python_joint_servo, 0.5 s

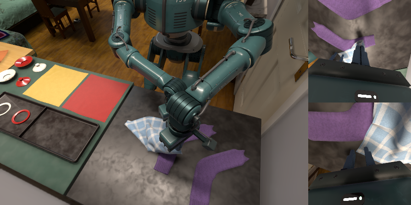R joints 78 -17 -90 50 -101 85 22, 467 150 784, 0 0 -100, 71 -71 -1, 28. L joints 102 22 -113 54 110 -82 86, 610 206 892, 0 0 -100, 84 -54 0, 2. Torso joints 303. Base. Camera 833 240 1414, -55 -26 -79, -36 93 -5
right.servo_j([1.366, -0.297, -1.570, 0.871, -1.755, 1.488, 0.387])
right.gripper.move(0.028)
left.servo_j([1.785, 0.392, -1.970, 0.948, 1.917, -1.438, 1.497])
left.gripper.move(0.002)
torso.move(0.303)
base.move(0.000, 0.000, 0.000)

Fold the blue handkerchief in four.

right.servo_j([1.342, -0.309, -1.586, 0.836, -1.766, 1.461, 0.369])
left.servo_j([1.783, 0.390, -1.969, 0.942, 1.918, -1.439, 1.494])
left.gripper.move(0.004)
